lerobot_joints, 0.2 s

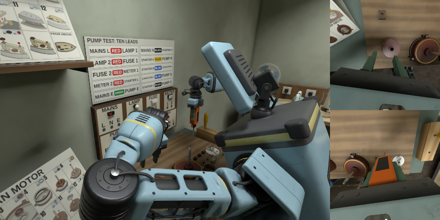R joints 148 37 -107 94 -65 92 44, 513 -203 253, -2 -1 -100, 16 -99 0, 42. L joints 148 63 -102 130 -81 84 52, 422 251 220, 24 -7 -97, -26 -97 0, 45. Torso joints 398. Base. Camera -31 664 651, 63 -70 -33, -74 -67 1
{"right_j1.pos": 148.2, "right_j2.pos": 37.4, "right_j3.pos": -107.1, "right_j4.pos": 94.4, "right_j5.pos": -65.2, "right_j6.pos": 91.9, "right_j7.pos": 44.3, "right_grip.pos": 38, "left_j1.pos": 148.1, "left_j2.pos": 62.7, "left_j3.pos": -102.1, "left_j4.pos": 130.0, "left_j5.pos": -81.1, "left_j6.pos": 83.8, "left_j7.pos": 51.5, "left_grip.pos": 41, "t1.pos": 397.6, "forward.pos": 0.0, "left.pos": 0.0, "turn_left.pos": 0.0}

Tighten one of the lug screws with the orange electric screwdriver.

{"right_j1.pos": 147.7, "right_j2.pos": 29.9, "right_j3.pos": -105.5, "right_j4.pos": 93.7, "right_j5.pos": -63.4, "right_j6.pos": 90.1, "right_j7.pos": 48.8, "right_grip.pos": 29, "left_j1.pos": 148.2, "left_j2.pos": 62.8, "left_j3.pos": -102.0, "left_j4.pos": 130.0, "left_j5.pos": -81.0, "left_j6.pos": 83.8, "left_j7.pos": 51.5, "left_grip.pos": 41, "t1.pos": 397.5, "forward.pos": 0.0, "left.pos": 0.0, "turn_left.pos": 0.0}
